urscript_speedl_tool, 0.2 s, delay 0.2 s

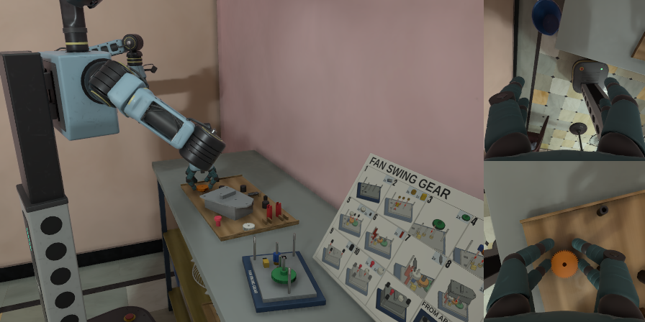R -152 520 1334, -6 93 36, 99 0 17, 24, tips 19 -22 130, 19 19 130, -19 27 131, -19 -27 131. L -430 258 1629, 0 100 0, 57 0 -82, 112, tips 19 66 131, 19 -66 131, -19 -66 131, -19 66 131. Base. Camera 555, 0 31 95, 100 1 0

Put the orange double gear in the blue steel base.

speedl(in_tool([-0.010, 0.010, -0.102, 0.00, 0.00, 0.00]), a=5) # right
rq_move(177) # right
set_thumb([0.000, 0.000, 0.000]) # right
set_index([0.000, 0.000, 0.000]) # right
set_middle([0.000, 0.000, 0.000]) # right
set_ring([0.000, 0.000, 0.000]) # right
speedl(in_tool([0.000, 0.000, 0.000, 0.00, 0.00, 0.00]), a=5) # left
rq_move(0) # left
set_thumb([0.000, 0.000, 0.000]) # left
set_index([0.000, 0.000, 0.000]) # left
set_middle([0.000, 0.000, 0.000]) # left
set_ring([0.000, 0.000, 0.000]) # left
set_base([0.000, 0.000, 0.00])
